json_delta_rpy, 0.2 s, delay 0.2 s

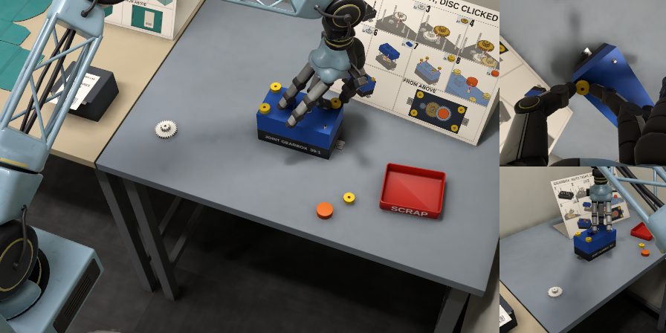R 748 -382 119, 0 0 -100, -72 70 0, 19, tips 0 -23 176, 30 123 158, 0 20 177, -30 117 164. Base. Camera -259 -683 1291, 52 28 -80, 39 -92 -6

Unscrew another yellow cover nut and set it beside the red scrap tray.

{"arm": {"position": {"x": -0.1, "y": -0.5, "z": 0.3}, "rotation": {"roll": 0.1, "pitch": -0.2, "yaw": 18.9}, "grip": 0.03, "index": {"index_x": 0.0, "index_y": 1.2, "index_z": -0.7}, "ring": {"ring_x": 0.0, "ring_y": 4.1, "ring_z": -3.8}}}
